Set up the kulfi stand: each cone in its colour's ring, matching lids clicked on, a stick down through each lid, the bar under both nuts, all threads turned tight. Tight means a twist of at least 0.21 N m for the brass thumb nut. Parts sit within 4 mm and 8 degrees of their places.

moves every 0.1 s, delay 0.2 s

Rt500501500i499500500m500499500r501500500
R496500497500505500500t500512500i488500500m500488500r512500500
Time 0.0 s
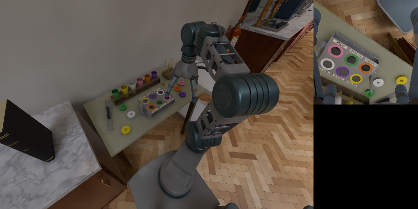C549 R534604369500600500413500451160t500407658i593500658m500593658r407500658e549548300

R491500492500513500500
R484500486500521500500t500511500i489500500m500489500r511500500
R480500482500528500500t500510499i490500499m500490499r510500499
R477500481500532500500t500511500i490500500m500490500r511500500
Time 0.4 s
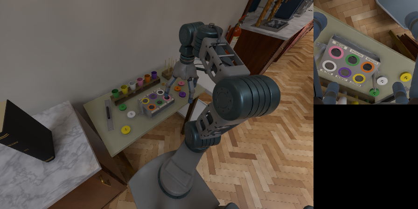C549 R530604365500600500406500467144t500419658i582500658m500582658r418500658e549549297

R476500480499533500500t500511500i489500500m500489500r511500500
R479501482499529500500t500512500i489500500m500489500r511500500
R483501486500523500500t500511500i489500500m500489500r511500500e506504498
R490500491500515500500t500511500i489500500m500489500r511500500e505502500
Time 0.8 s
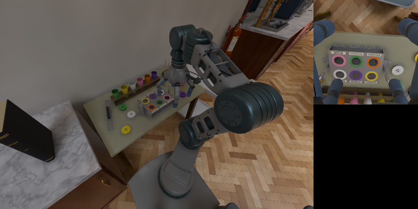C549 R520604357500600500401500513119t500432658i570500658m500570658r430500658e550551293

Rt500512500i489500500m500489500r511500500e502501501
Rt500512500i489500500m500489500r511500500
Rt500512500i489500500m500489500r511500500
Rt500510500i488500500m500488500r512500500
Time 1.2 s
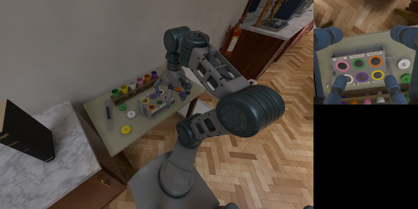C549 R518604355500600500404500526092t500447658i557500658m500557658r443500658e551552292

R500500500500500500500t500505500i489500500m500489500r511500500
Rt500504500i494500500m500494500r506500500
Ri498500499m500498499r502500499
R500497500t500508498i491500497m500491497r509500497e500497500
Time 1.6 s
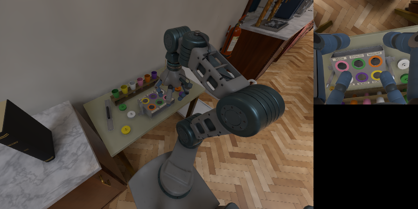C549 R518604355500600500404500526071t500456658i545500658m500545658r455500658e551552293

R499490500t500501500i498500500m500498500r502500500e500491500
R499482500t500499500e500484501
R500477500i502500501m500502501e500480501
R501476500e499479500
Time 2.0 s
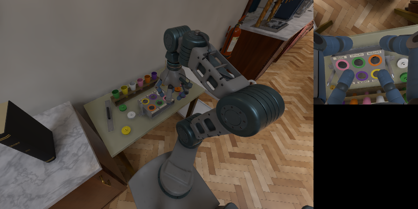C549 R517603355500600500404500526064t500459657i542500657m500542657r458500657e551552293

R500478500e499479500
R500479500e500479500
R500481500e500480500
R500485500e501481499
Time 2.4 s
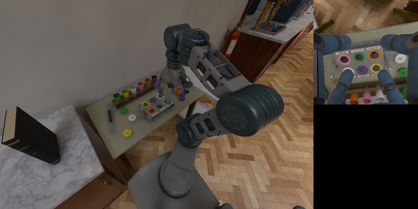C549 R518602355500600500404500526066t500457657i543500657m500543657r457500658e551552293

Re501487499
hold
hold
hold
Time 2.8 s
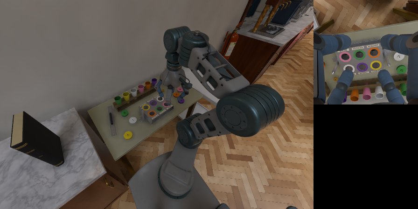C549 R517604355500600500404500526066t500457657i543500657m500543657r457500658e551552293

hold
hold
B500500495
B500500486
B500500475
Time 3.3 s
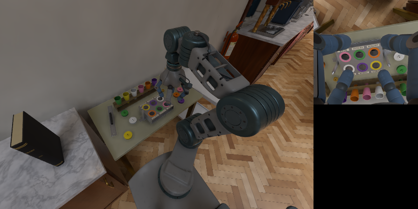C549 R517604355500600500404500526066t500457657i543500657m500543657r457500658e551552293

R501500500 B500500465
B500500457
B500500449
B500500443
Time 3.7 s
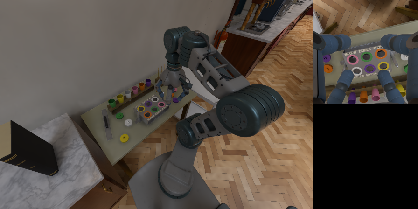C549 R518604355500600500404500526066t500457657i543500657m500543657r457500658e551552293

R501499500500501500500 B500500436
B500500431
B500500427
B500500424
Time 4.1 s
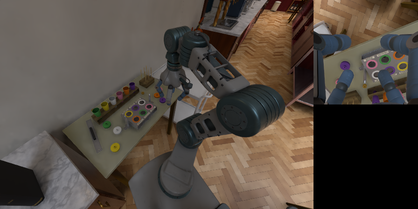C549 R518604355500600500404500527066t500457657i543500657m500543657r457500658e551552292

B500500422
B500500421
B500500422
B500500424
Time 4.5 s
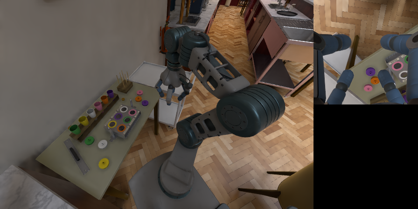C549 R518604355500600500404500527066t500457657i543500657m500543657r457500658e551552292

B500500428
B500500432
B500500438
B500500445
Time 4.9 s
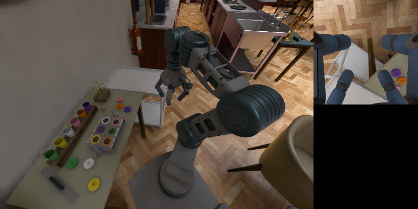C549 R518604355500600500404500527066t500457657i543500657m500543657r457500658e551552292

R499500500 B500500452
B500500460
B500500469
B500500479
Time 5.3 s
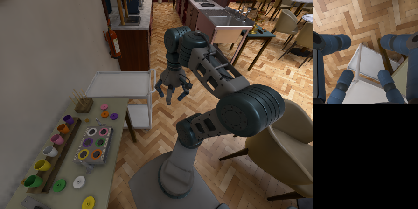C549 R518604355500600500404500527066t500457657i543500657m500543657r457500658e551552293

B500500489
R499500500500499500500 B502500497
B510500501
B522500501
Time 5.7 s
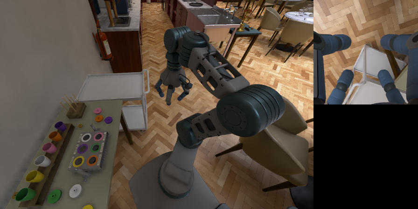C549 R518604355500600500404500527066t500457657i543500657m500543657r457500658e551552293

B533500501
B543500501
B551500501
B557500500
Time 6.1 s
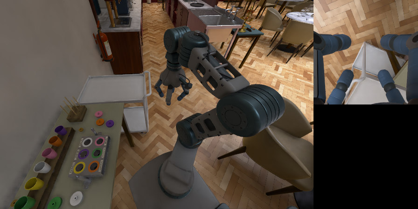C549 R517604355500600500404500526066t500457657i543500657m500543657r457500658e551552293

B561500500
R500500500 B563500500
B562500500
B559500500
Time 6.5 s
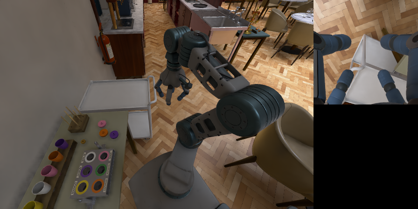C549 R517604355500600500404500526066t500457657i543500657m500543657r457500658e551552293

B554500500
B546500500
B536500500
B526500501
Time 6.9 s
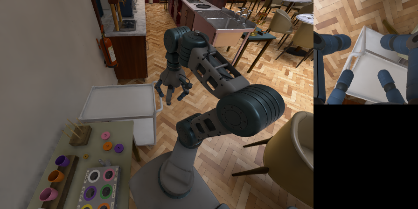C549 R518604355500600500404500526066t500457657i543500657m500543657r457500658e552552292

B514500501
B504500502
B500500507
B500500515
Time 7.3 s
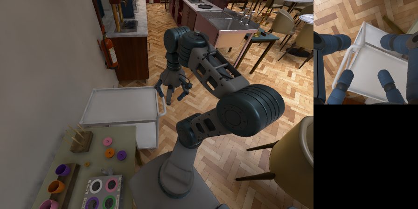C549 R518604355500600500404500526066t500457657i543500657m500543657r457500658e551552292

B500500525
R499500500 B500500534
B500500542
B500500548
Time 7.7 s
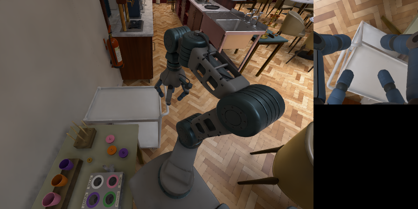C549 R517604355500600500404500526066t500457657i543500657m500543657r457500658e551552293

B500500555
B500500561
R499500500 B500500566
B500500570
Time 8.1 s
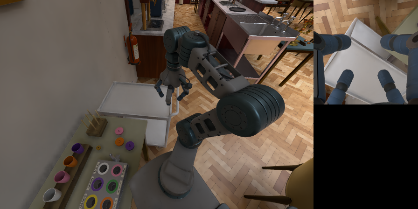C549 R517604355500600500404500526066t500457657i543500657m500543657r457500658e551552293

B500500574
B500500578
B500500580
B500500580
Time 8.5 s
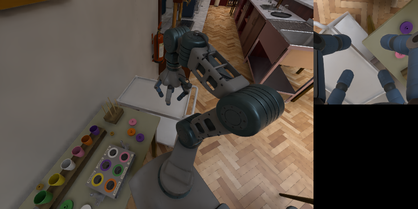C549 R517604355500600500404500526066t500457657i543500657m500543657r457500658e551552293

B500500580
B500500579
B500500578
B500500575
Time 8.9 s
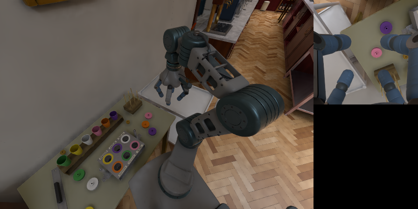C549 R517604355500600500404500526066t500457657i543500657m500543657r457500658e551552293

B500500571
B500500565
B500500560
B500500554
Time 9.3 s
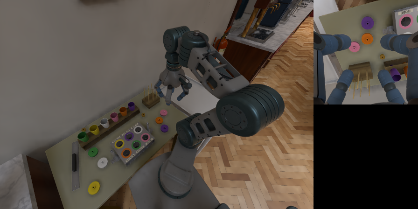C549 R517604355500600500404500526066t500457657i543500657m500543657r457500658e551552293

B500500547
B500500540
R501500500 B500500532
B500500524
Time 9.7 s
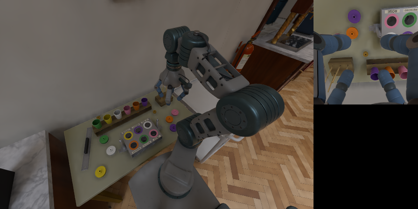C549 R517604355500600500404500526066t500457657i543500657m500543657r457500658e551552293

B500500515
B500500506
hold
hold
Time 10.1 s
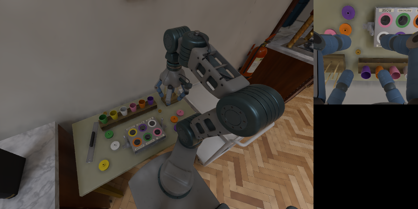C549 R517604355500600500404500526066t500457657i543500657m500543657r457500658e551552293

R493502507 B500500500
R484505515
R475516524
R469529530
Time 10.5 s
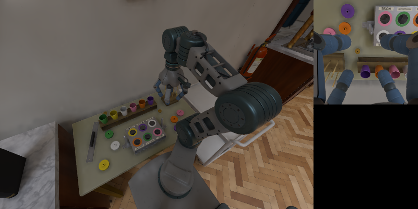C549 R514605358500600500404500526066t500457657i543500657m500543657r457500658e549551296

R466537533500501500500
R465541534
R465543535
R465544534
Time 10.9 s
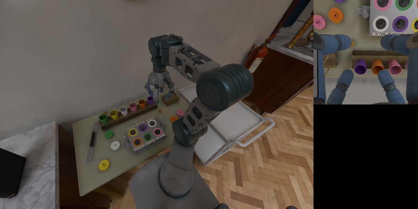C549 R500619371501600499404501527066t500457657i543500657m500543657r457500658e538547311

R465545534
R466545533502501501500
R467544532
R469542530
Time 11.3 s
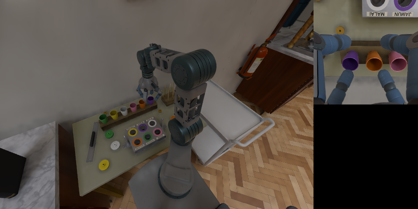C549 R485639386501600499404501528066t500457657i543500657m500543657r457500658e522549330

R475536524
R483527517
R492514509
R497505503
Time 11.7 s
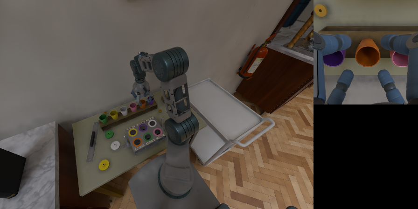C549 R475654396500600499404501528066t500457657i543500657m500543657r457500658e510555344

hold
hold
R500506500t500505500i495500500m500495500r506500500
R500512500
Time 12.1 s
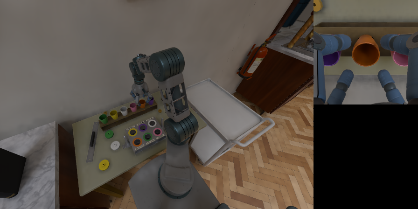C549 R474655397500600500404500528066t500457657i543500657m500543657r457500658e509555345

R500515500t500505500i495500500m500495500r506500500
R500514500t500505500i495500500m500495500r506500500
R500510500t500505500i495500500m500495500r506500500
R500505500t500505500i495500500m500495500r506500500
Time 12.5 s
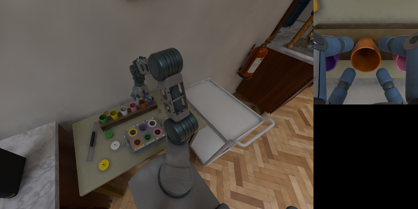C549 R474661397500600500404500528055t500463657i537500657m500537657r464500658e507557347

Rt500505500i495500500m500495500r506500500
Rt500505500i495500500m500495500r506500500
R500500500t500505500i495500500m500495500r506500500
Rt500505500i495500500m500495500r506500500
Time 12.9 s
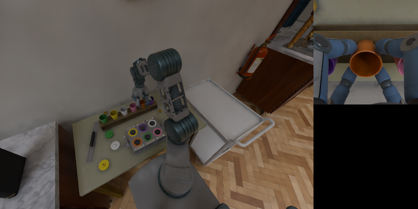C549 R474662397500600500404500528043t500469657i532500657m500532657r470500658e507557347

R500498500t500501499i498500499m500498499r503500498
R500486500t500504498i493500497m500494497r508500496
R500473500t500506497i490500496m500490496r511500495
R500466499
R500466496m500492497r510500496
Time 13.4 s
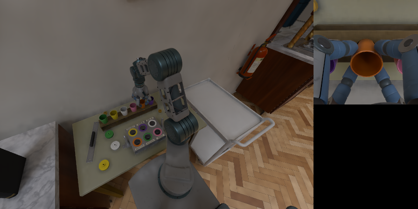C549 R474658397500600500404500528040t500471657i530500657m500530657r472500658e509555345

R499471483
R499478467
R498485451
R497490440e522490464
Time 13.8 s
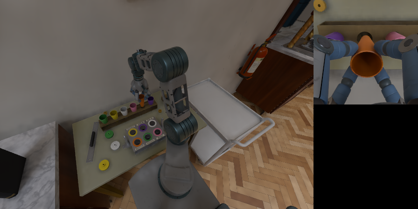C549 R473645392500600501404499528039t500471657i530500657m500529657r473500657e513551336

R497494434
R498497433
R497501433
R497503434
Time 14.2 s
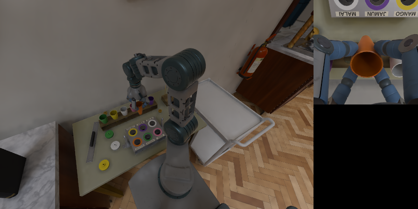C549 R472641366500600501404499528039t500471657i530500657m500529657r473500657e523547320

R498506436e523502492
R498508440e518501504
R499511453e508499508
R499513468
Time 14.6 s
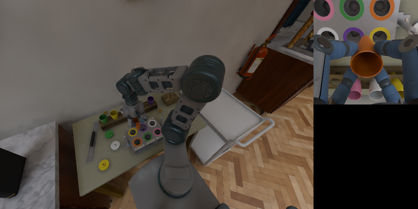C549 R471643339500600502404499528039t500471657i530500657m500529657r473500657e534548316

R499509483
hold
R500500499499500500500
hold
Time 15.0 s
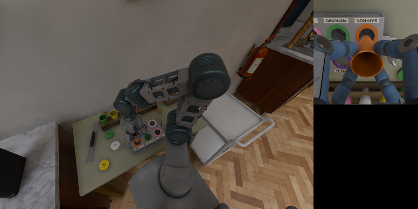C549 R471647327500600501404500528039t500471657i530500657m500529657r473500657e534548317

R499501500499500500500
R500507500
R501515501
R501522501499500501500
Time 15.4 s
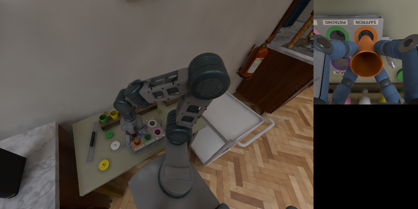C549 R471648327500600500404500528039t500471657i530500657m500529657r473500657e533548317

R500524500
R500522500
R500519500e486502501
R501514500e491503500
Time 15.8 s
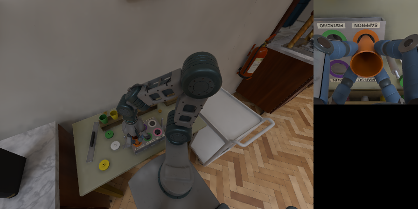C549 R471657327499600499404500528039t500471657i530500657m500529657r473500657e526547318

R500509500e494502501
Re497500501
R500501500
hold
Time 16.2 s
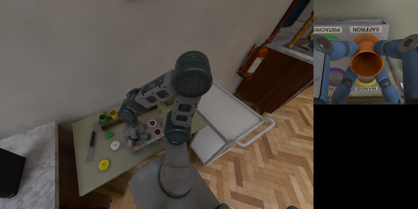C549 R471662327499600499404500528039t500471657i530500657m500529657r473500657e523547319

hold
R500501500t500504499i493500497m500494498r507500498
Rt500501499i497500499m500498499r502500499
R500501500t500499500i501500500m500501500r499500500
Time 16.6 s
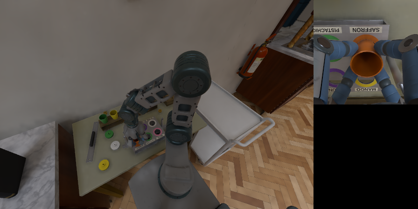C549 R471662327499600499404499528039t500471657i530500657m500529657r472500657e523547319

Rt500497500i503500500m500503500r497500500
Rt500495500i505500500m500505500r495500500
Rt500486500i514500500m500514500r484500500
Rt500488500i511500500m500511500r487500500
Rt500492500i507500500
hold
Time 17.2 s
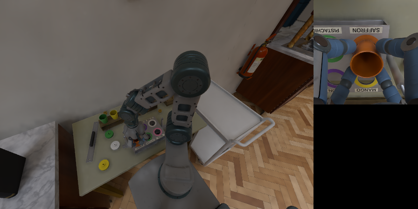C549 R471662327499600499404499528057t500462657i539500658m500538657r463500658e523547319

R500498500
R499487500
R497475501
R487471508
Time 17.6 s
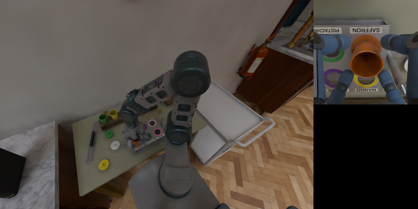C549 R471662327499600499404500528067t500457657i543500657m500543657r457500658e525547319

R475473516
R460481525
R450489532501500499500e455505514
R445496535
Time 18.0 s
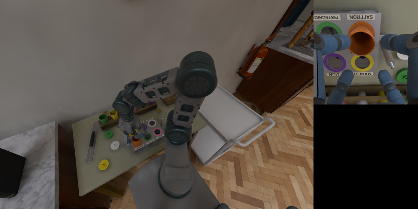C549 R463650332499600499404499528067t500457657i543500657m500543657r457500658e522547319

R446501535
R444504534
R444507534
R446509534
